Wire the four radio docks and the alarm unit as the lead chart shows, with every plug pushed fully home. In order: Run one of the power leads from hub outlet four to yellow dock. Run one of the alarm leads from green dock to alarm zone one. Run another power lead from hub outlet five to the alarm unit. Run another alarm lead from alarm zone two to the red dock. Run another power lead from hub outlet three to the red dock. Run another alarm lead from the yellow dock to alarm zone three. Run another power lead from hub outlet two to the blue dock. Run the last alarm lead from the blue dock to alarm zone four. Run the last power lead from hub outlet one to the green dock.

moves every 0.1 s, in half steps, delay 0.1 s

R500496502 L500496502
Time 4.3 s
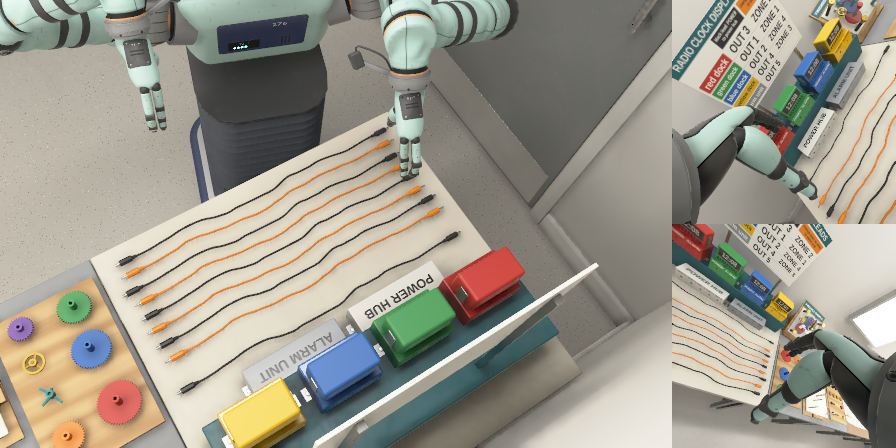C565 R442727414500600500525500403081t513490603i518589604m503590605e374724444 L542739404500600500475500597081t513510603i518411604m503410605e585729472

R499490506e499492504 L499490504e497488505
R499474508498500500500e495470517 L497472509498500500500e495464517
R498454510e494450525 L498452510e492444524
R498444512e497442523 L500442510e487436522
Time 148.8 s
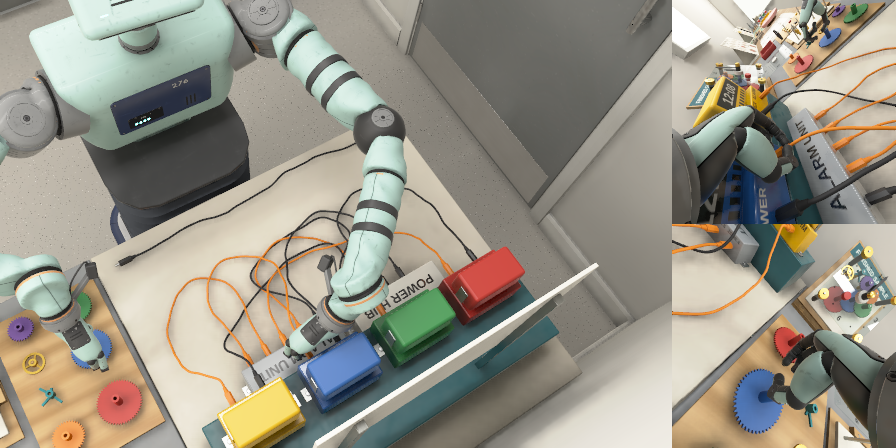C565 R413806330498600503554503416007t514526591i515554592m505537562e332735359 L505789331500600500575500566000t516468590i516456592m506463555e535745417

Lt499506500i499490499m499501507
L499492506t499506501i498491500
L489476520500498500500i499496501
L478460538500496500500t500501500
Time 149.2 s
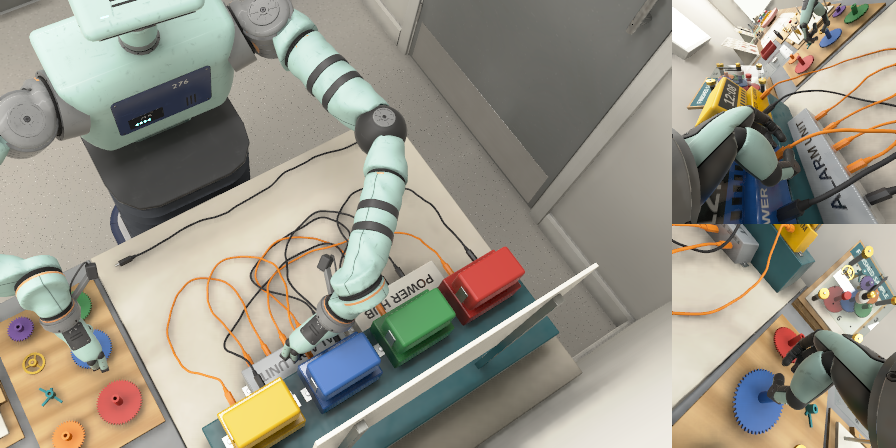C565 R413806330498600503554504416007t514526591i515554592m505537562e332735359 L504787332500600500574500567007t514475590i515446591m505464562e536744418

L462468567500490500500i500501500e540464546
L446484592500486500500e546458560
L443494604500482502500
L458502608502476502500
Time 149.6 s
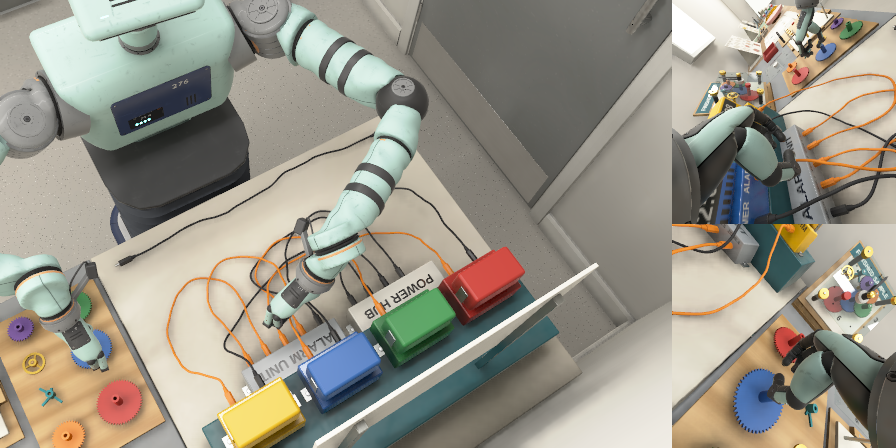C565 R413806330498600503554503416007t514526591i515554592m505537562e332735359 L494783349501600499567500574007t515475590i515446592m505464562e546735430

L502510605504466501500
L546518600504456501500
L570522596502452502500
L578522595502452502500
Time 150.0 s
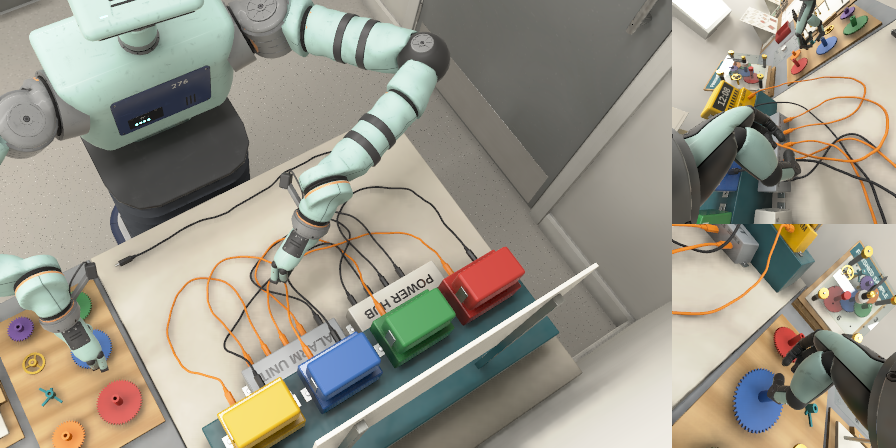C565 R413806330498600503554504416007t514526591i515554592m505537562e332735359 L501786371500600500541500591007t515475590i515446592m505464562e554729450

L577522593504452501500
L575524591504450499500
L575524591504450499500
L577524591504450499500
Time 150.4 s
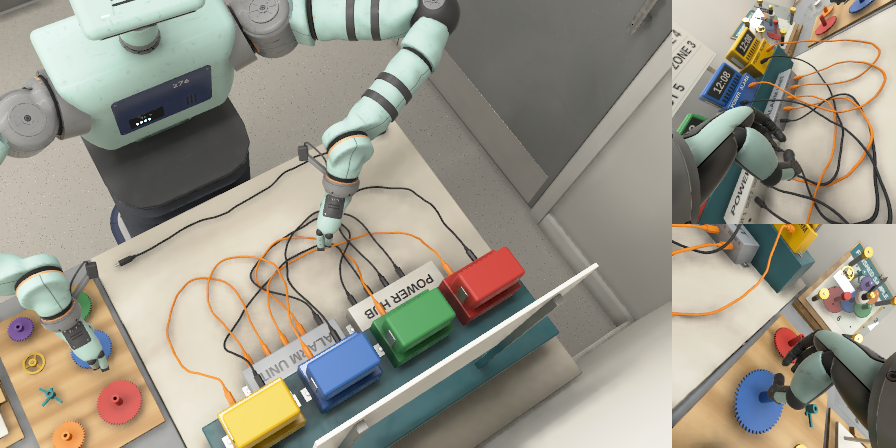C565 R414806330498600503554503416007t514526591i515554592m505537562e332735359 L518792390499600501505499600007t515475590i515446592m505464562e558728474

L577524591504450499500
L576526587502452500500
L573530576502454500500
L566534560504458499500
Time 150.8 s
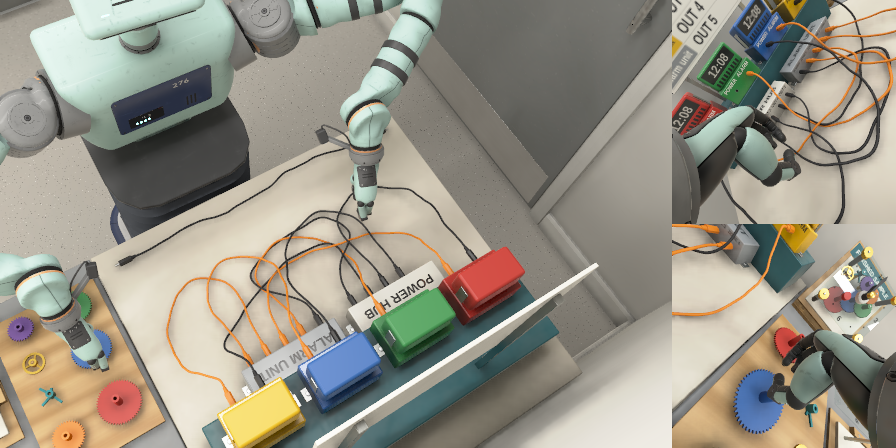C565 R414806330498600503554503416007t514526591i515554592m505537562e332735359 L535798408498600502470498595007t515475590i515446592m505464562e554728495

L557534544504464499500
L548530533502472498500
L536524525502478498500
L525516520502484498500
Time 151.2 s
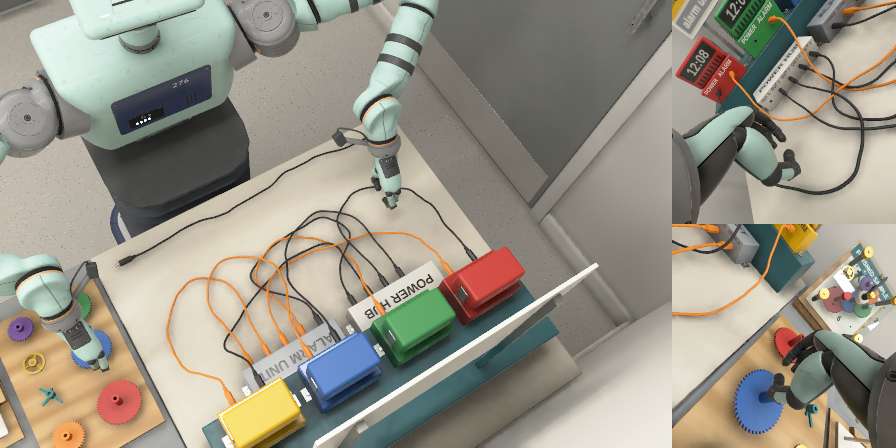C565 R414806330498600503554504416007t514526591i515554592m505537562e332735359 L546806416498600503448496585007t515475590i515446592m505464562e553729500

L512506512
L503500506500498500500
hold
hold
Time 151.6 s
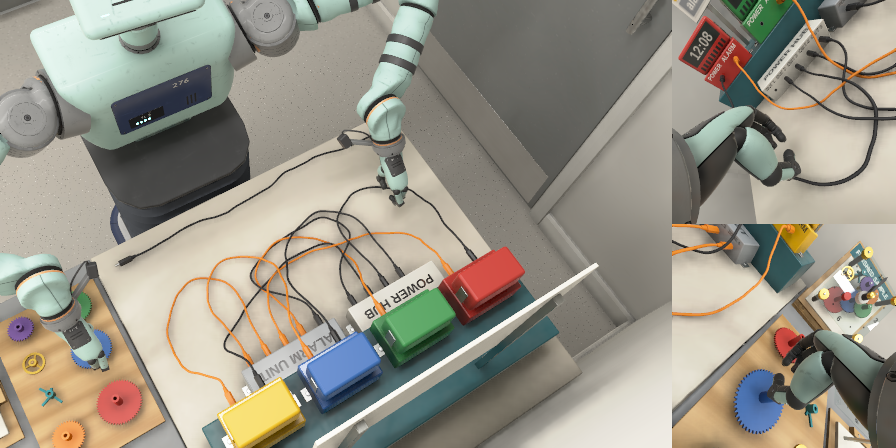C565 R414806330498600503554504416007t514526591i515554592m505537562e332735359 L547806417498600503446496584007t515475590i515446592m505464562e552729501

L498496500
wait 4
R498498500
hold
hold
hold
B497502500
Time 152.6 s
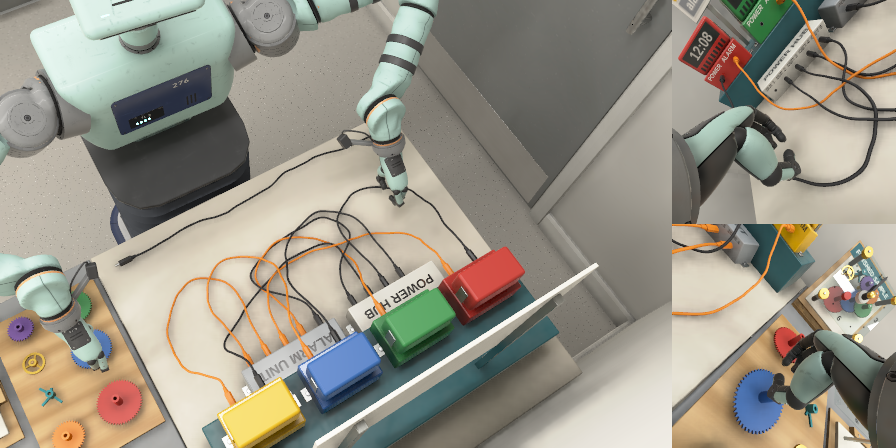C565 R413806330498600503554504416007t514526591i515554592m505537562e332735359 L547806417498600503446496584007t515475590i515446592m505464562e553729501

B488507500
B477514500
B466521500
B457527500
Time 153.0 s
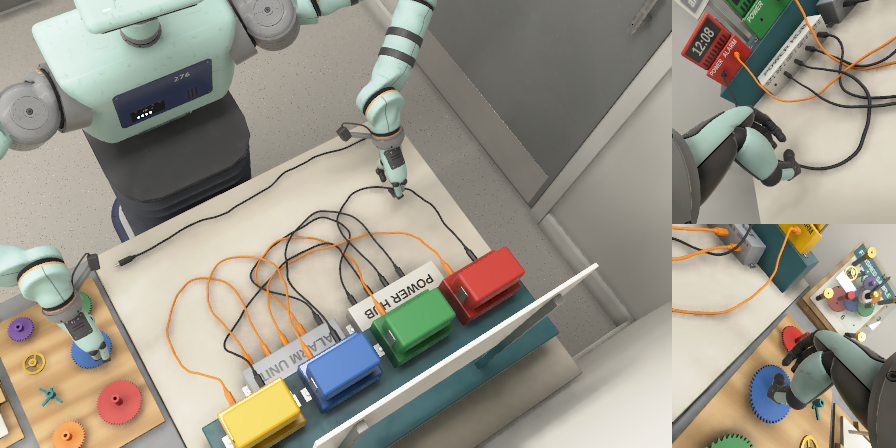C565 R413806343498600503554504416007t514526591i515554592m505537562e332735370 L547806430498600503446496584007t515475590i515446592m505464562e552728512

B451530499
R501496504 B451530499
B453529500
B459525500
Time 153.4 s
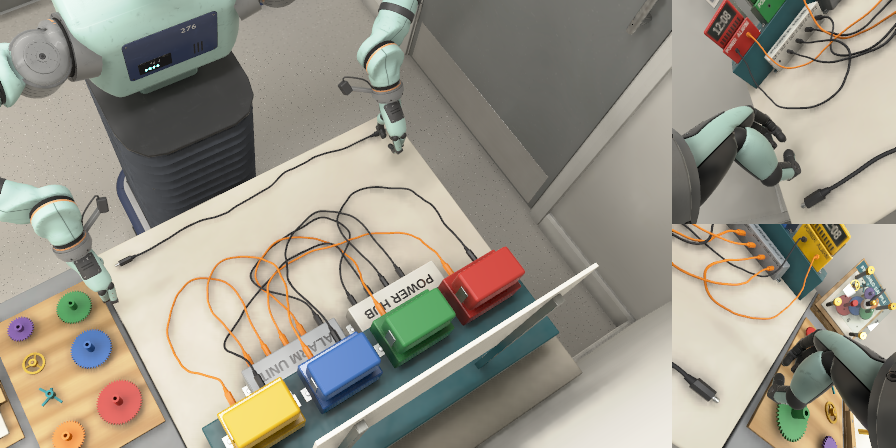C565 R414805366498600503554503416007t514526591i515554592m505537562e333735395 L548806453498600503446497584007t515475590i515446592m505464562e553729536

B468520500
B479513500
L499498494 B490505500
hold
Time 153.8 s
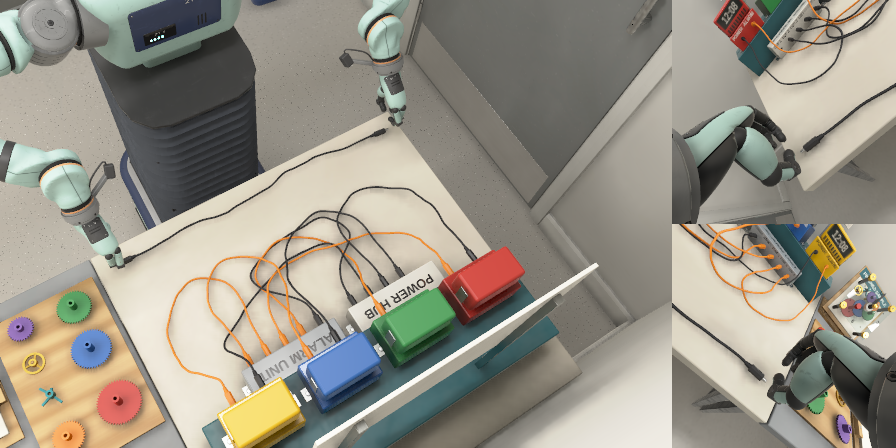C565 R414805379498600502554503416007t514526591i515554592m505537562e333735406 L548806465498600502446497584007t515475590i515446592m505464562e553729547

hold
hold
hold
hold
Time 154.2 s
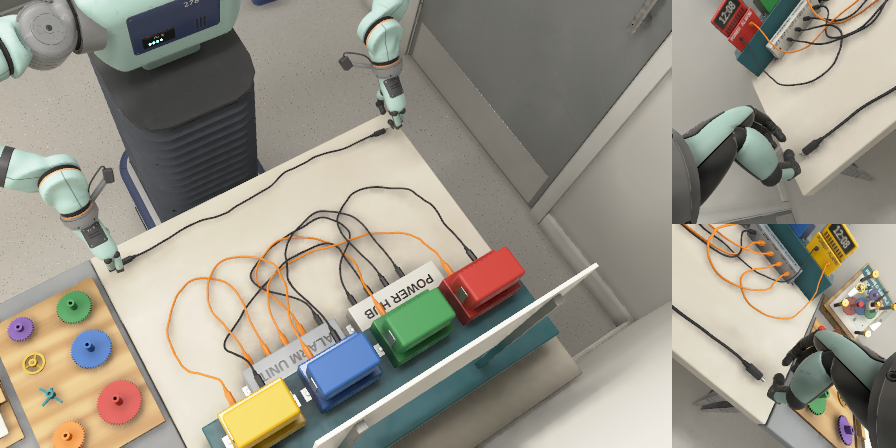C565 R414806377498600503554504416007t514526591i515554592m505537562e333735406 L548806463498600503446496584007t515475590i515446592m505464562e553729548

hold
hold
hold
hold
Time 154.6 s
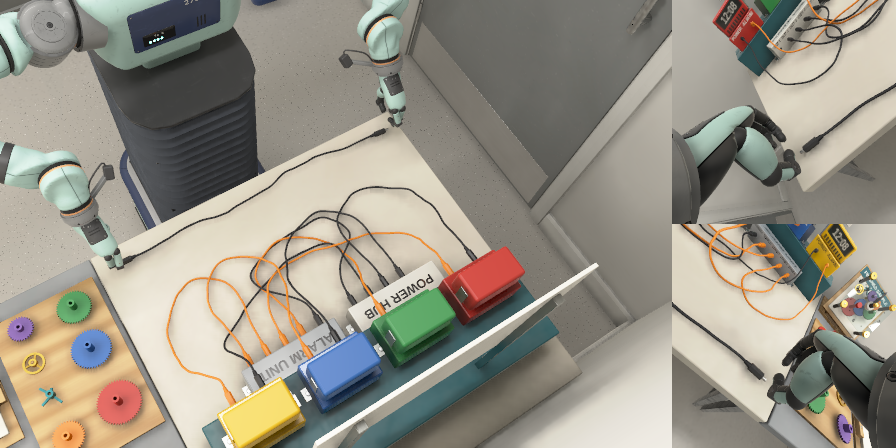C565 R414806377498600503554504416007t514526591i515554592m505537562e333735406 L548806464498600503446496584007t515475590i515446592m505464562e553729547

hold
hold
hold
hold
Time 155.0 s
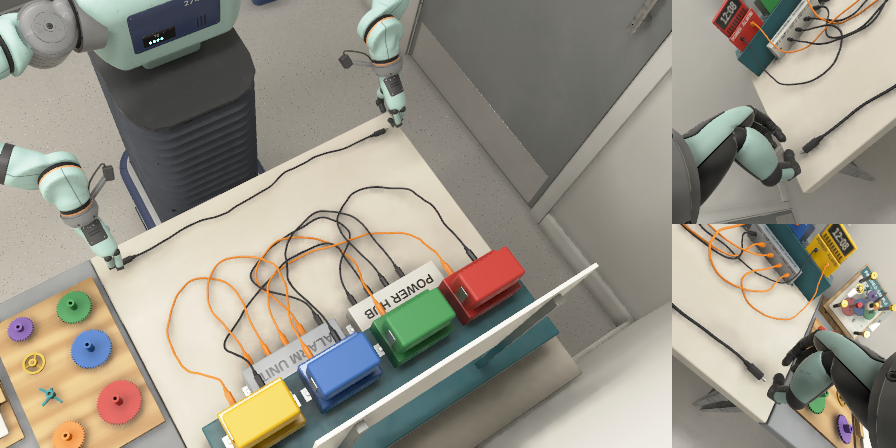C565 R414806377498600503554503416007t514526591i515554592m505537562e333735406 L548806464498600503446496584007t515475590i515446592m505464562e553729548

hold
R516514510 L484514488500506500500
R533530519500502500500 L470530474500512500500
R533540519 L472538474500512500500
R525542514 L479540481500508500500
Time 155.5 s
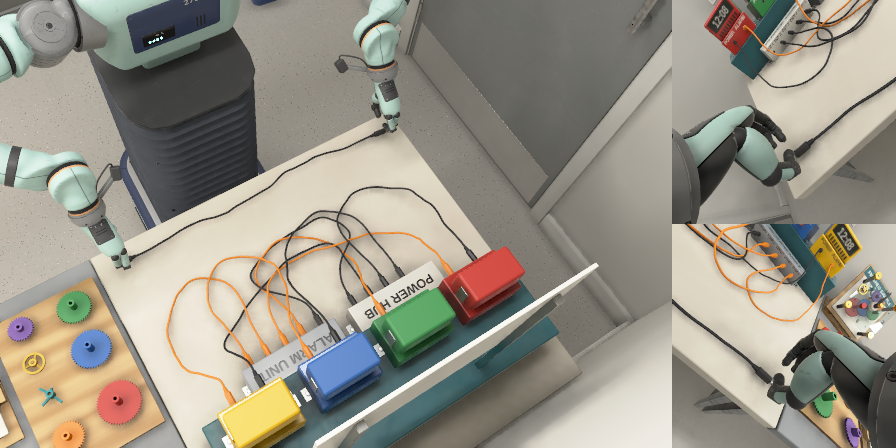C565 R418811379498600503553504415007t514526591i515554592m505537562e337741401 L544811460498600503451496587007t515475590i515446592m505464562e556733541

R512536510 L489534492
R503526506 L494526501
R499512504 L497514505
hold
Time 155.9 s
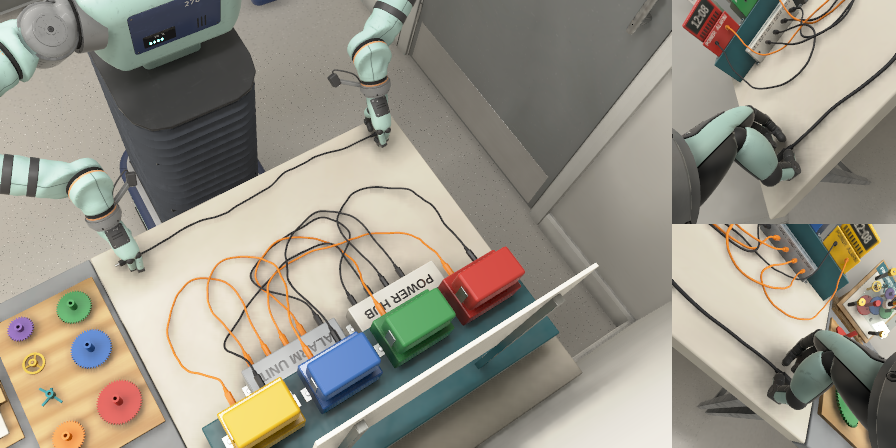C565 R421818381498600503553504415007t514526591i515554592m505537562e340746399 L542818458498600504453496588007t515475590i515446592m505464562e558736537

hold
hold
Rt500504500i500495500 Lt500496500i500505500
hold
Ri500495500 Li501505500
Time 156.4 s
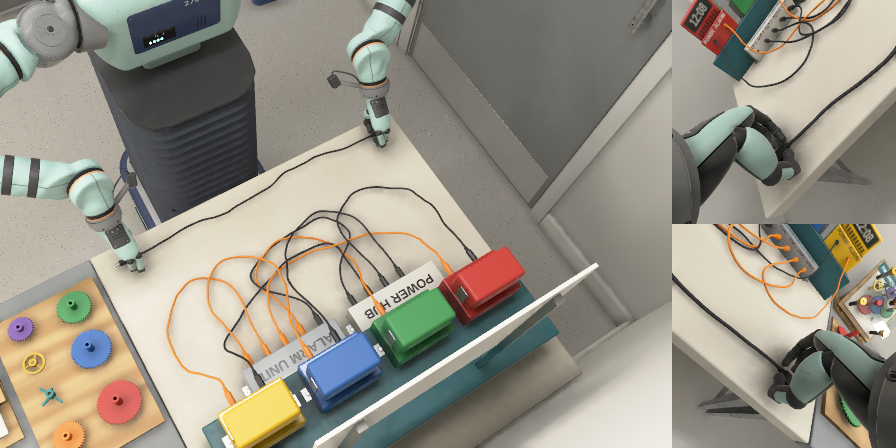C565 R421819381498600503553504415002t514529591i515550592m505537562e340746399 L542819458498600503453496588002t515471590i515450592m505464562e558736537

Rt500502500i501495500 Li501505500
Rt500502500i501495500 Lt500498500i501505500
Rt500503500i501495500 Lt500498500i500505499
Rt500502498i500497498 Lt500501500i500501499
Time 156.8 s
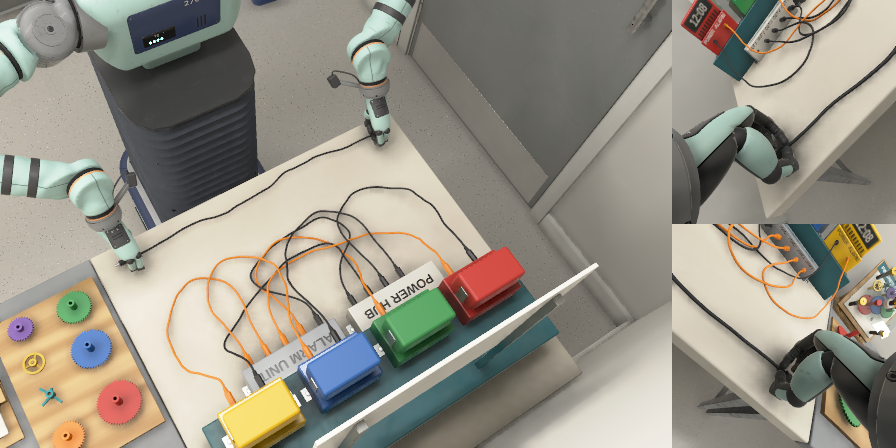C565 R421818381498600503553504415000t514530591i516546592m505537562e340746399 L542819458498600503453496588000t515470590i516454592m505464562e558736537

Rt502512493i502488492m500500498 Lt501493496i501507495m500500499
Rt503520487i504482486m500500497 Lt502485491i503514490m500500497
Rt504521485i505480484 Lt503479486i505519485
R509484505500496500500t503520486m500500497 L493482495500504500500t503480487m500500497
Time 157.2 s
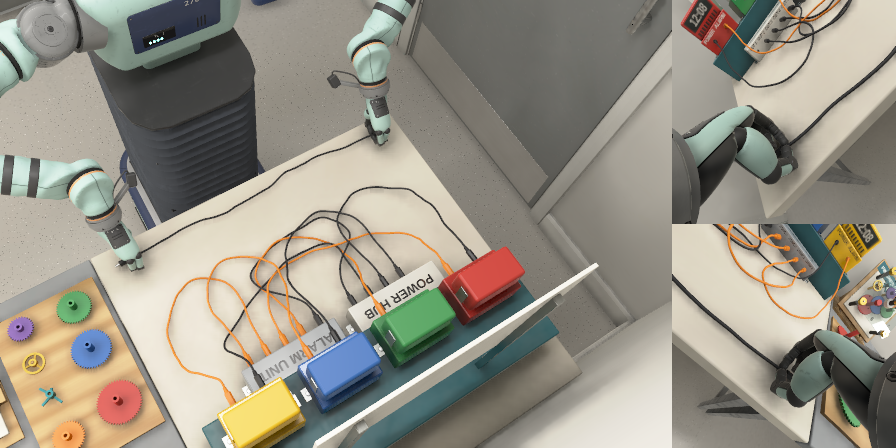C565 R421819381498600503553504415000t515532590i516544591m505537560e340746399 L542819458498600503453496588000t515468589i516456591m505464560e558736537

R526458512500488500500 L483458484500512500500m500500497
R539438516500476498500m500500497 L478440477498524500500i504519485
R543432516500462498500t504520486 L478430473498538500500m500500497
R541434514500452500500 L480432475498546500500t503480487
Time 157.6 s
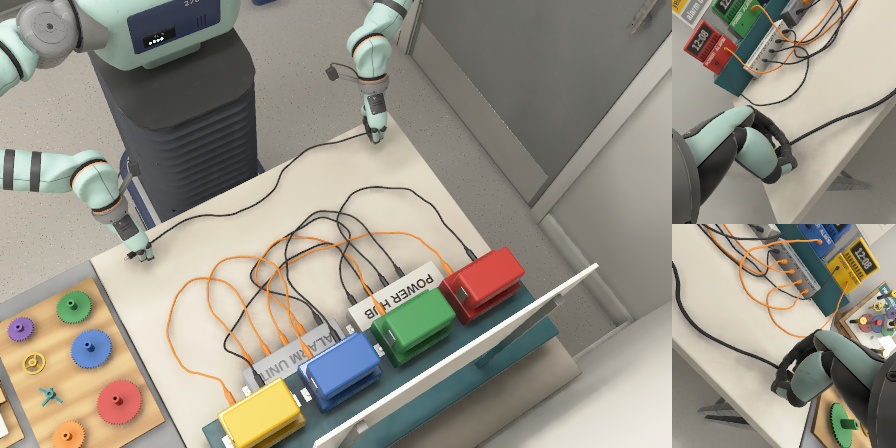C565 R428807383498600502567503426000t515533590i516544592m505537556e342741398 L538807454499600503470497595000t515468589i516456591m505464556e557732538

R538438510500448498500i505480484m500500498 L484438474498550500500
R536442509500448498500 L488442476498550500500i504520484m500499498
R536444509500448498500t503519488i504482486m500500498 L488444478498550500500
R536446509502448498500t503517489i504483487m500501498 L488446478498550500500
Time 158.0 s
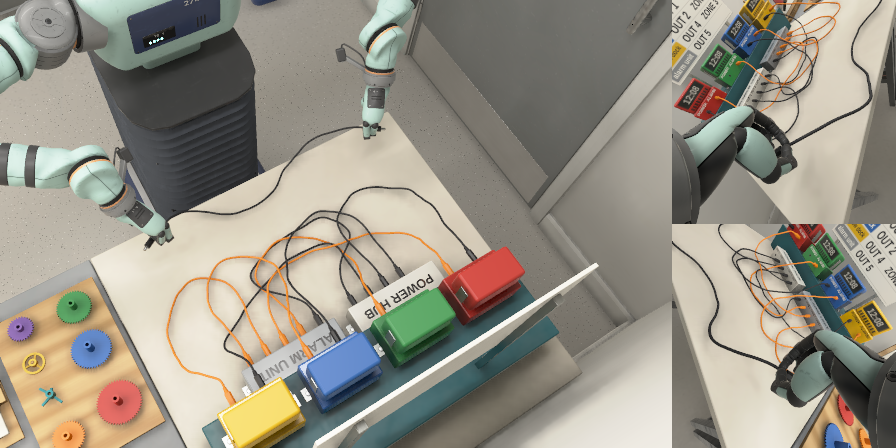C565 R438794385498600501592502462000t514533590i516544592m505537554e344737397 L535793448500600502511498599000t515468590i516456592m505463554e556728538

R534448509502448498500 L488448476498550500500
R536456511500448498500t503519488i504482486 L486456476498550500500t504479486i505520483m500499499
R538466512500448498500 L484466476498550502500
R538476512500448498500t504520487i505481485e545508477 L484478474498550502500e509502454
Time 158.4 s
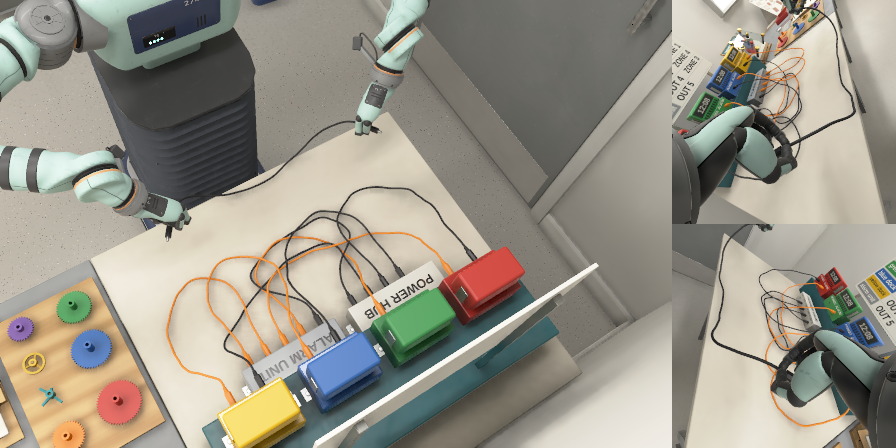C565 R446785387499600501600501501000t514533590i516544592m505538553e350736394 L532785442500600501548499588000t514468590i516456592m505462553e557728533

R538486512500448498500e551512476 L482486475498550500500e508502448
R538492512500450498500t504521485i505480483 L482492476500546500500
R536496511500456498500 L484496478500540500500
R530498509500462498500 L487496482498536500500
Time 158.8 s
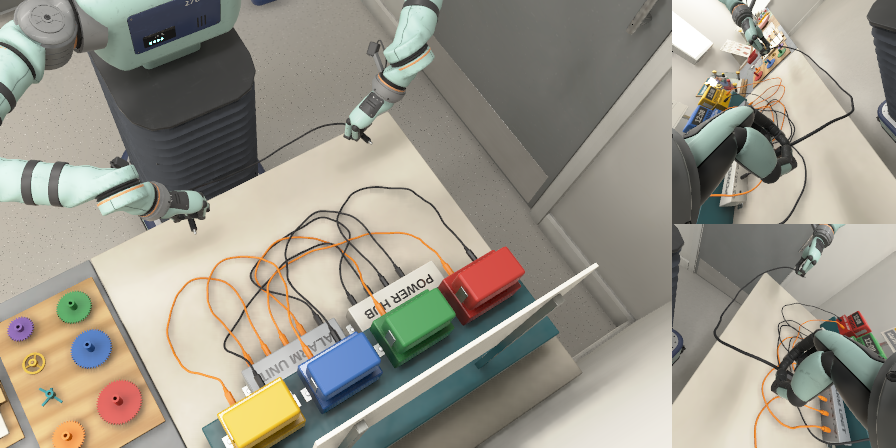C565 R455784389500600500593500536000t514533590i516544592m505538553e361739389 L529784436500600500574500567000t514468590i516456592m505462553e558729522

R524498510500468498500 L488496486498530500500
R520496509498474498500 L490498489498522500500
R515496506498480500500 L491496491498516500500
R509498505500488500500 L493496495500512500500
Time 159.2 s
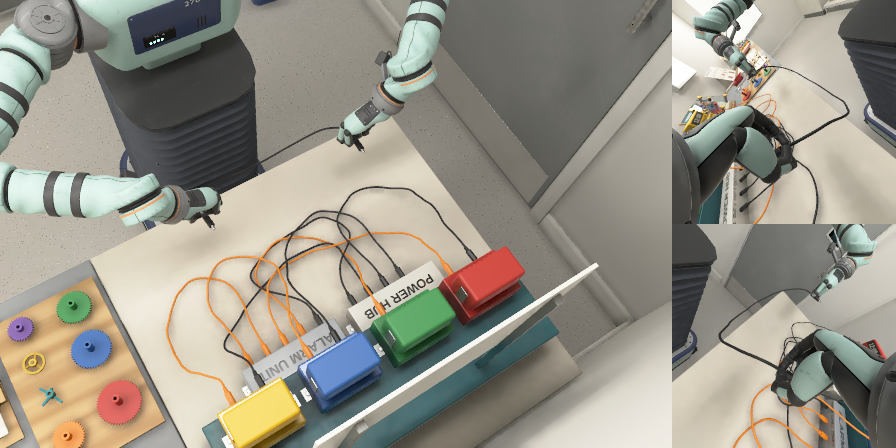C565 R459784390500600499586500552000t514533590i516544592m505538553e368742387 L527784434499600499583501555000t514468590i516456592m505462553e559731516

hold
hold
hold
hold
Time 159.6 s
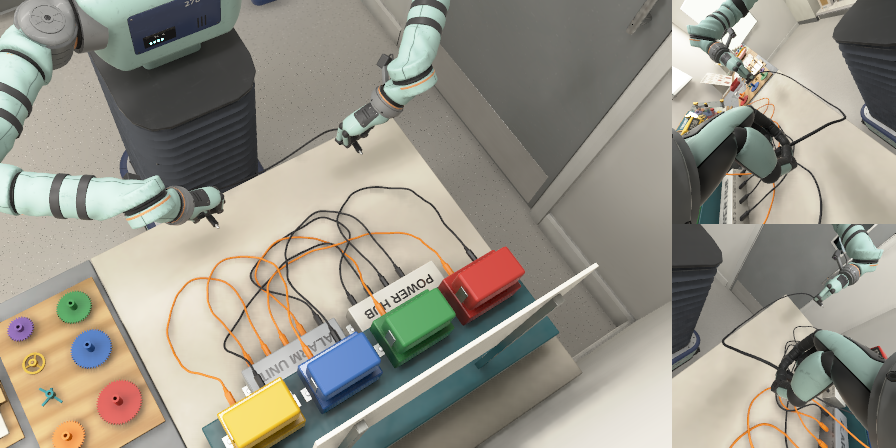C565 R459784390500600500585500553000t514533590i516544592m505538553e369742386 L527784433499600500585501553000t514468590i516456592m505462553e559731515

hold
hold
hold
hold
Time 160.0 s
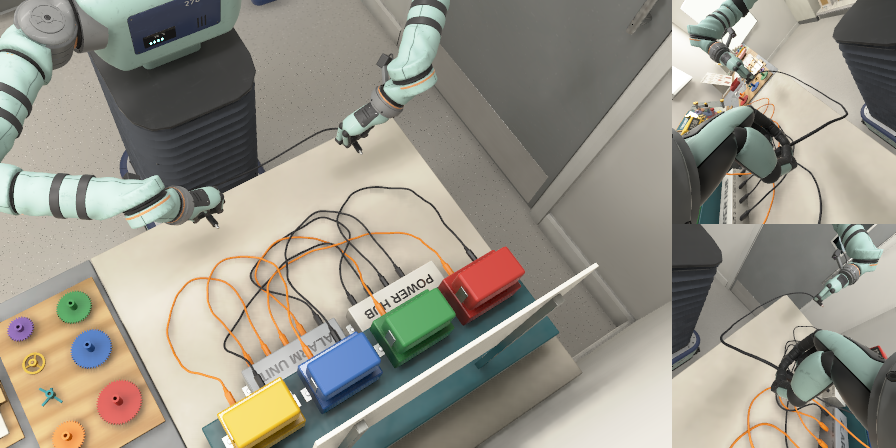C565 R459784390500600500585500553000t514533590i516544592m505538553e369742386 L527784433499600500585501553000t514468590i516456592m505462553e559731515

hold
B505504500
B515512500
L506502499500500500500 B526521500
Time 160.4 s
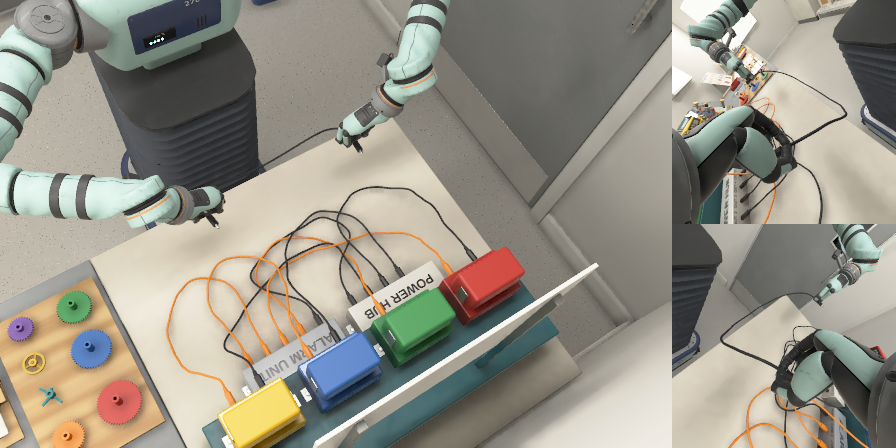C565 R461784390501600499585499553000t514533590i516544592m505538553e373742385 L528783433500600499585500553000t514468590i516456592m505462553e562731514

B534528500
B541533500
L504498501 B546536500
B546537500
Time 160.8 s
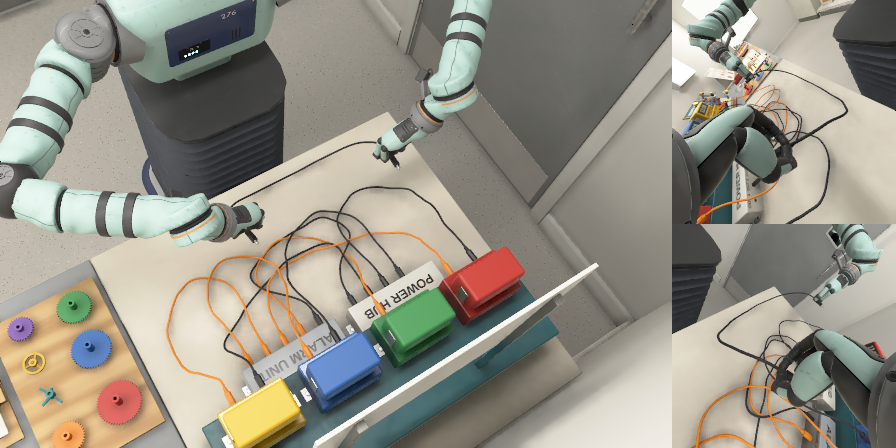C565 R484784381500600500585500553000t514533590i516544592m505538553e393743377 L551785424499600500585501553000t514468590i516456592m505462553e583732506

B543535500
B538531500
B531524500
B520516500
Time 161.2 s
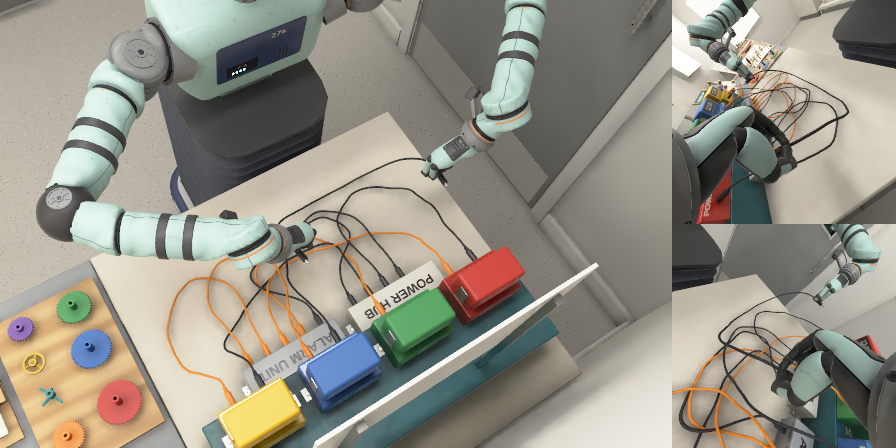C565 R505784374500600500585500553000t514533590i516544592m505538553e413742370 L572785417499600500585501553000t514468590i516456592m505462553e603731499

B509507500
hold
hold
hold
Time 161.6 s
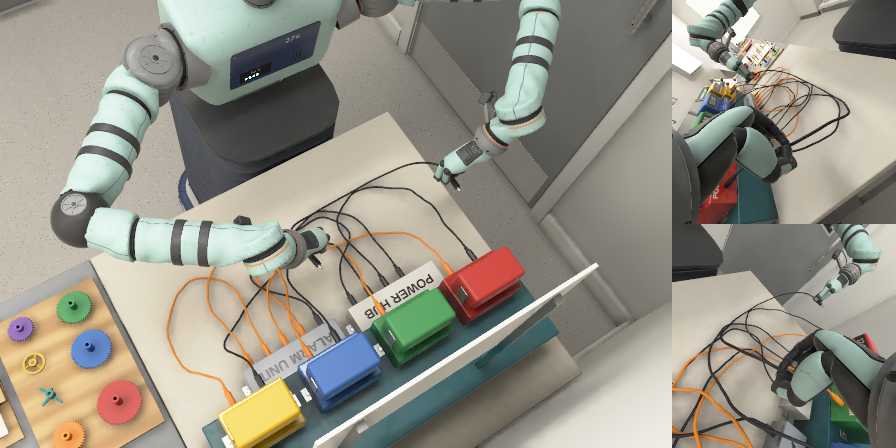C565 R505784373500600500585500553000t514533590i516544592m505538553e415742369 L573784416500600499585500553000t514468590i516456592m505462553e606731498

hold
hold
hold
hold
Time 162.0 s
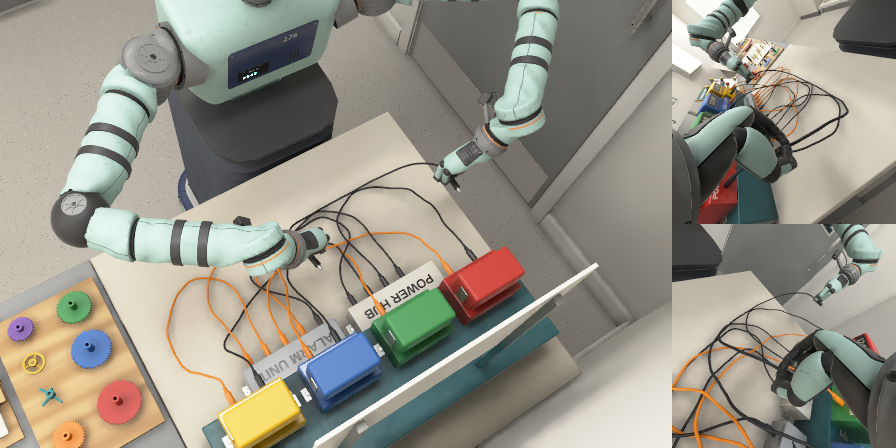C565 R507784372500600500585500553000t514533590i516544592m505538553e416742369 L574784415499600500585501553000t514468590i516456592m505462553e606731497

hold
hold
hold
hold
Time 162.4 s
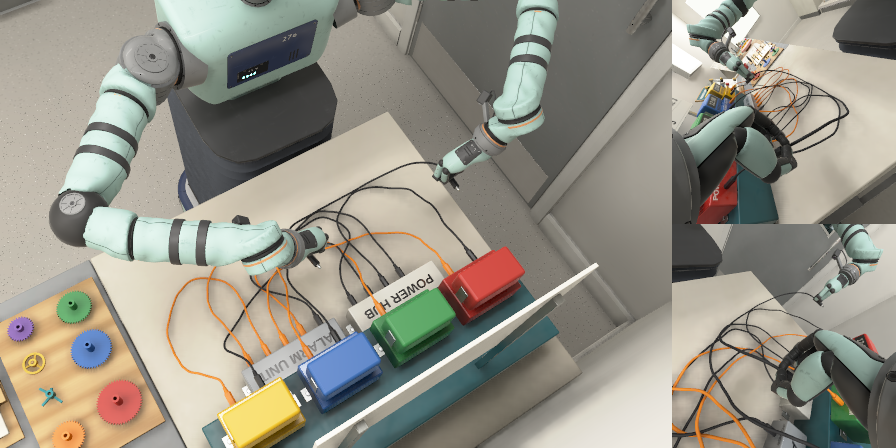C565 R506784373500600500585500553000t514533590i516544592m505538553e416742369 L573784416500600500585500553000t514468590i516456592m505462553e606731497

hold
hold
L477498483501498504500
L456500464500494510500
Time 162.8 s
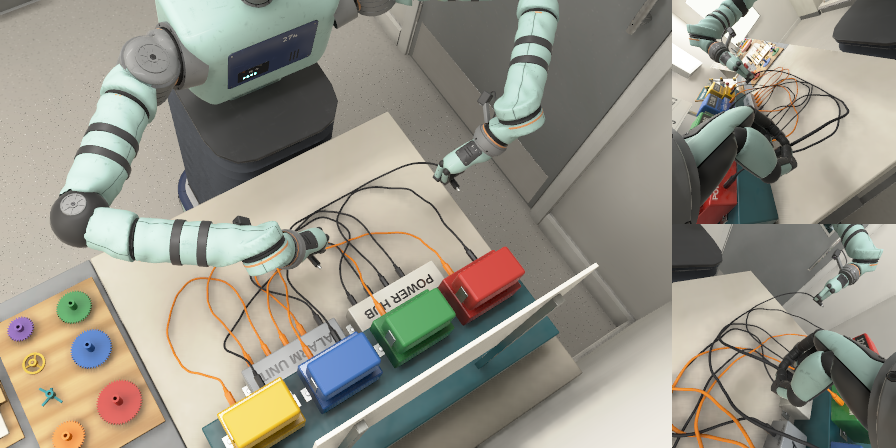C565 R506784373500600500585500553000t514533590i516544592m505538553e416742369 L572784414498600500584501554000t514468590i516456592m505462553e606732495

L443500448500492514500
L434502440501490516500
L432510438501490516500
L438520443500490514500e486522435
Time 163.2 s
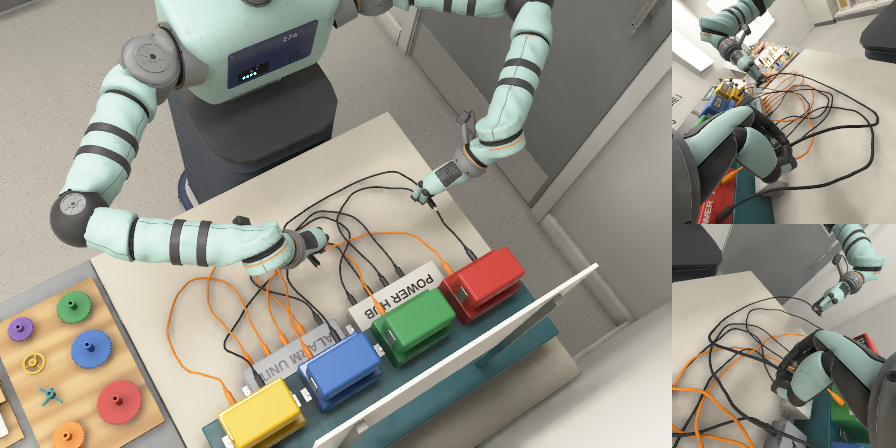C565 R506784372500600500585500553000t514533590i516544592m505538553e416742369 L556787400486599501579511560000t514468590i516456592m505462553e604736482

L461546456498494510500e488532447
L485572468497496507500
L499582480
L508578485
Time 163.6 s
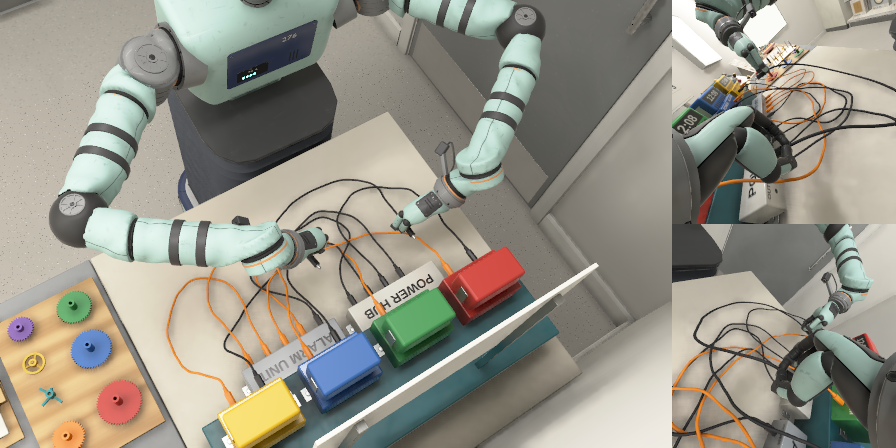C565 R506784372500600500585500553000t514533590i516544592m505538553e416742369 L553800393481598501577514562000t514468590i516456592m505462553e602744474

L510568486
L510554486
L510536484
L512522484
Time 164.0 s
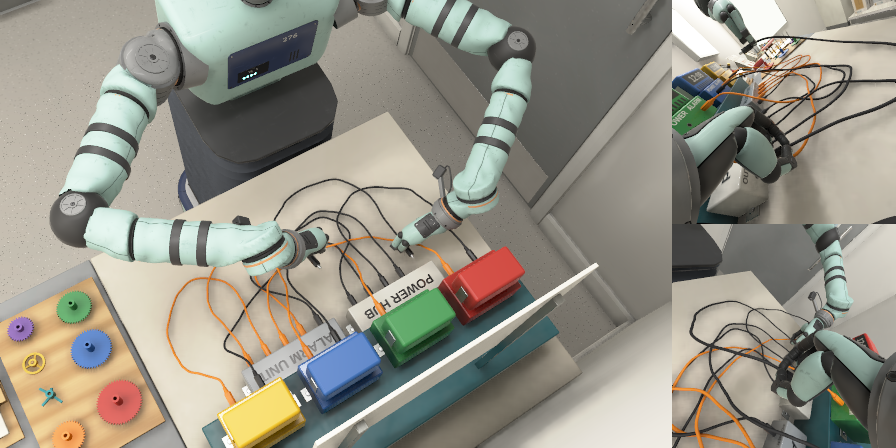C565 R506784373500600500585500553000t514533590i516544592m505538553e416742369 L555813389481598500577515562000t514468590i516456592m505462553e600754470

L510510486e491508481
L508502489
L507498491
L505496493
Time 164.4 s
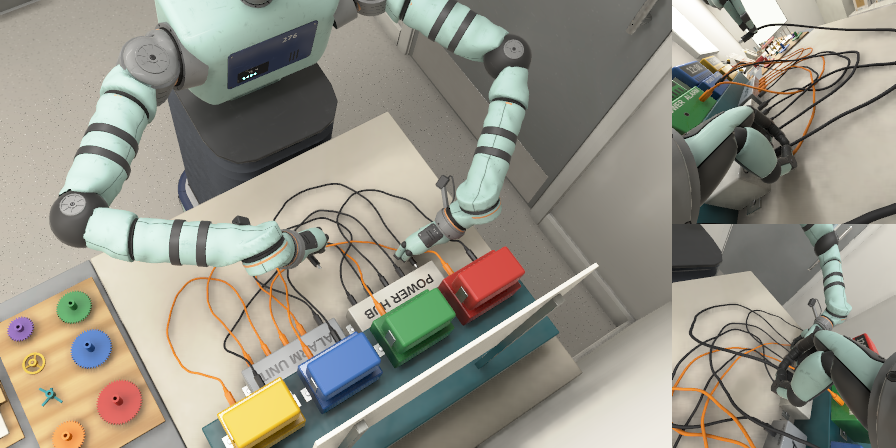C565 R506784373500600500585500553000t514533590i516544592m505538553e416742369 L557815386482598500577515562000t514468590i516456592m505462553e599755468

L503496495
L503496495
L505496495
L505494495
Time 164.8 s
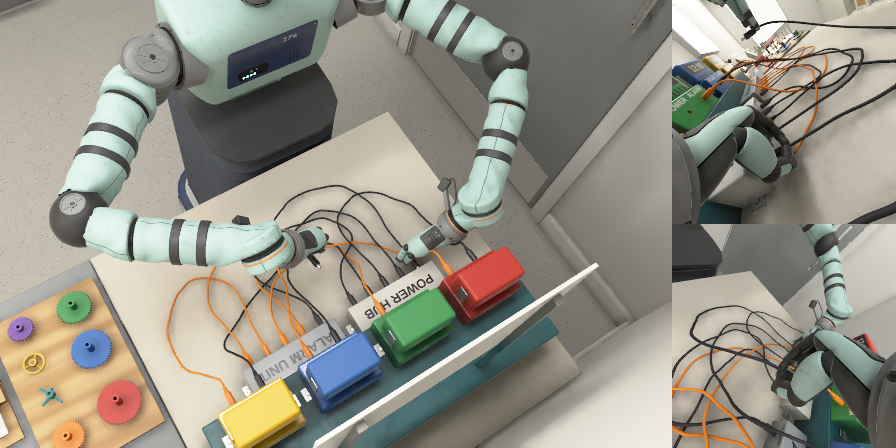C565 R506784373500600500585500553000t514533590i516544592m505538553e416742369 L558815385482598500577515562000t514468590i516456592m505462553e598755467

L503494495
hold
hold
hold
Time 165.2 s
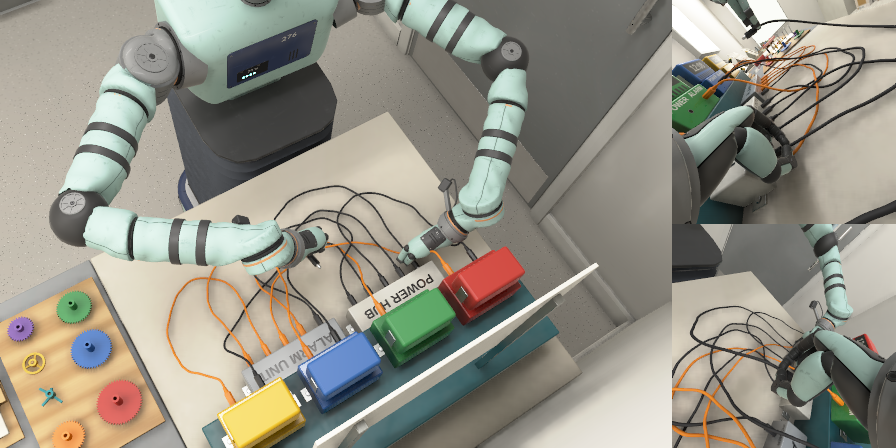C565 R506784373500600500585500553000t514533590i516544592m505538553e416743369 L558814385482598499577515562000t514468590i516456592m505462553e598755467

hold
L503494495497500496500
L505492493495500495500
L509490491493500493500
L512490486493498493500
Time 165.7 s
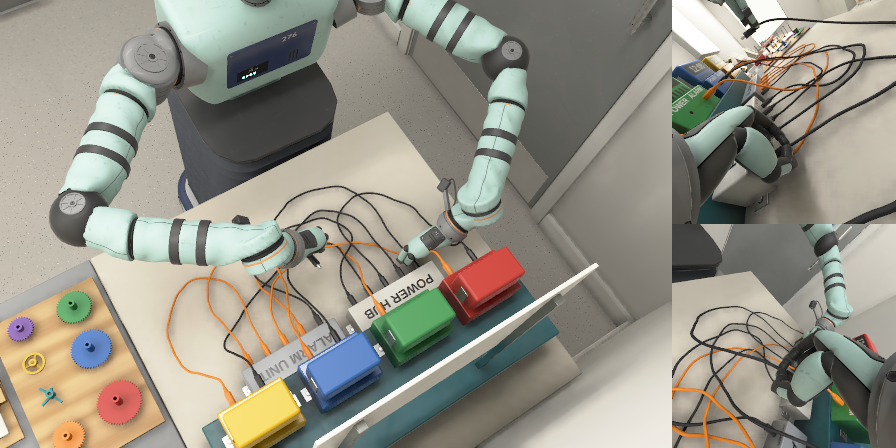C565 R506784373500600500585500553000t514533590i516544592m505538553e416743369 L558814384484599497577514562000t515468590i516456592m505462553e598755467

L514492486495498495500
L512496486495500497500
hold
hold
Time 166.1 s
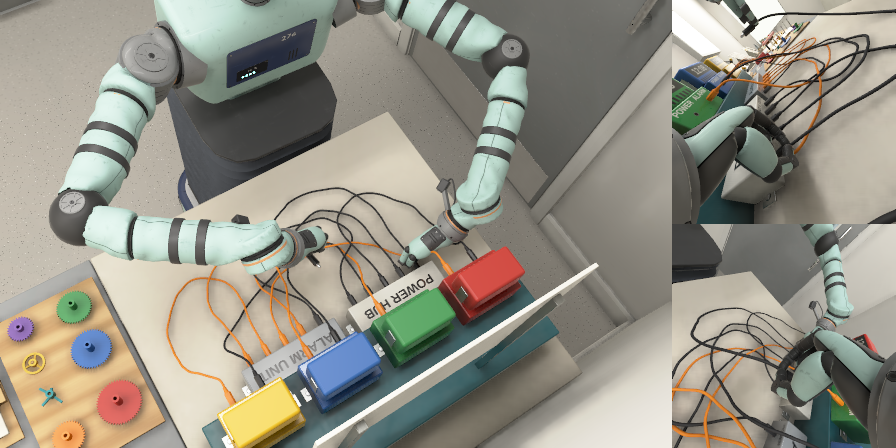C565 R506784373500600499585500553000t514533590i516544592m505538553e416743369 L559814383488599492577514562000t517468590i516456592m505462553e598755467

L507494495
L504494499
hold
hold
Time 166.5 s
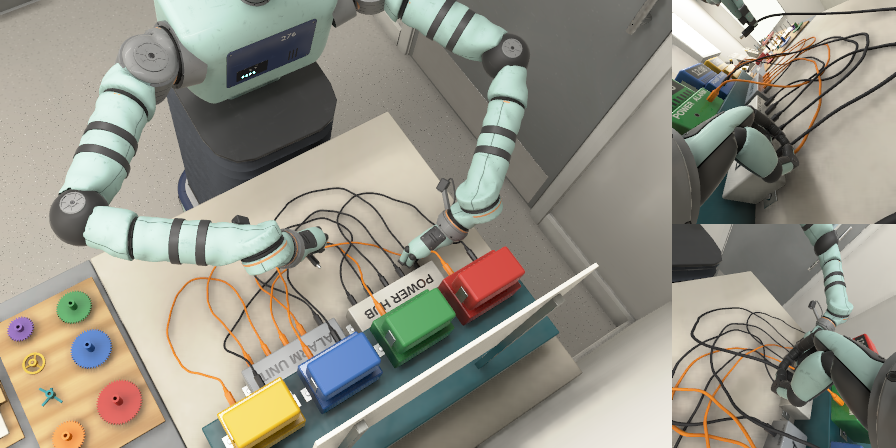C565 R506784372500600500585500553000t514533590i516544592m505538553e416743369 L559814383488599492577514562000t516468590i516456592m505462553e599754468

hold
hold
hold
R527500504502502502500 L500496500t502479485
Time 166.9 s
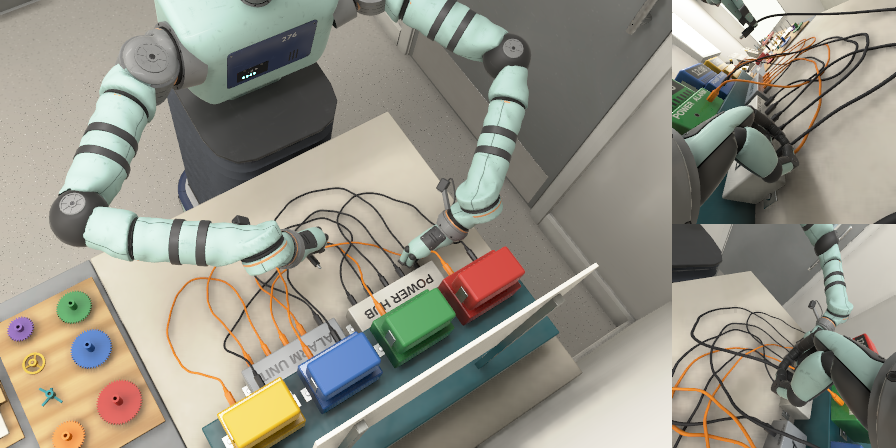C565 R506784373500600500585500553000t514533590i516544592m505538553e416743369 L559814383488599492577514562000t516468590i516456592m505462553e599754468

R558500507505506503500 L498496500t501484490i504515488m500500502
R579500512505506503500 Lt500496497i501502496m500501506
R589500514507508503500 L500496502t499505500i499492499
R593500514507510503500 Lt499506500i499490499m500501507
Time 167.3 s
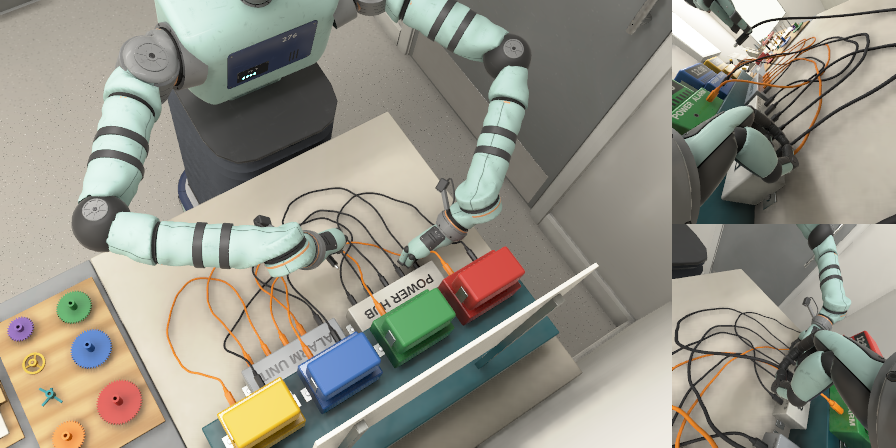C565 R519785374498600504587500550000t514533590i516544592m505538553e432744367 L559814383488599492577514562000t516469590i516455592m505463556e599754468

R593502510504510501500 L499492504t498507501i498491500
R584506495504508501500 L494470511t499504501i499496501
R572508479 L489444522t500501500
R551510466500502498500 L476428540502498498500i500501500m500500501e512442526
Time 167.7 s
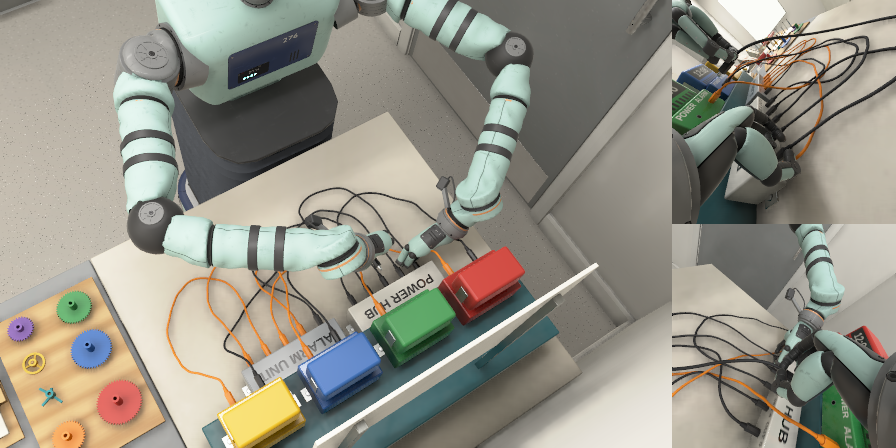C565 R539787373495599509589500545000t514533590i516544592m505538553e451746370 L559810385488599492577514562008t514475591i515446592m505463562e600750470

R535508462500502498500 L464418554e511428533
R523506466 L473412561504496497500
R516506473 L490412564506492497500
R511502480 L514416563505490495500
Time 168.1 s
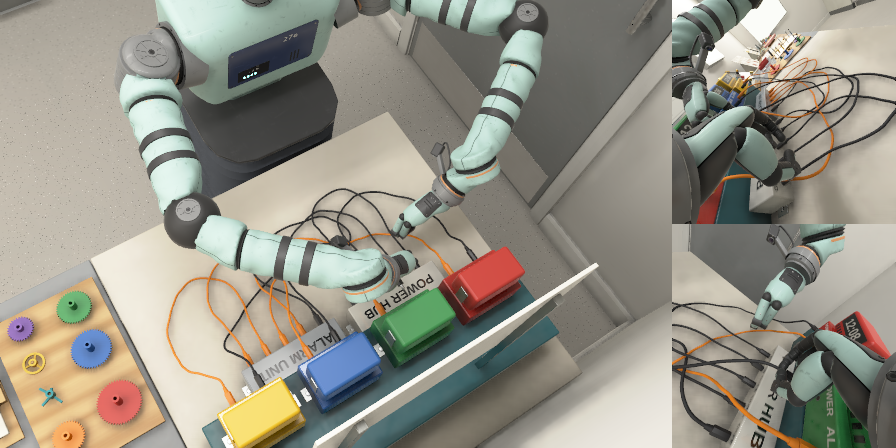C565 R546789365495599510590500544000t514533590i516544592m505538553e460748373 L554790398491599493575511566007t515475590i515446592m505464562e603734481

R508498487 L534422560507490493500
R507496491 L539430555509490493500
R503496493 L536444549507490495500
R501496494 L533474539505490495500
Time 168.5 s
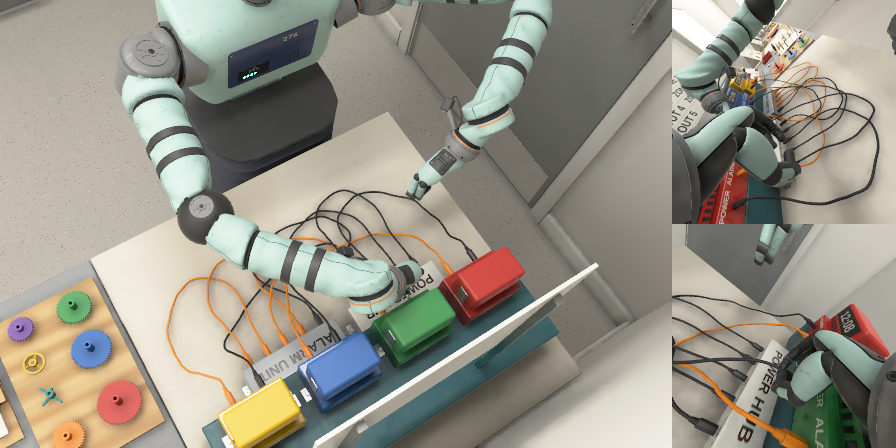C565 R548789362496599509590500544000t514533590i516544592m505538553e464748375 L563776410496600496569505572007t515474590i515446592m505464562e604725495

R501498494 L529502530505492495500
R501498496 L523516521505494495500
R501496494 L516520512504496497500
L507514505
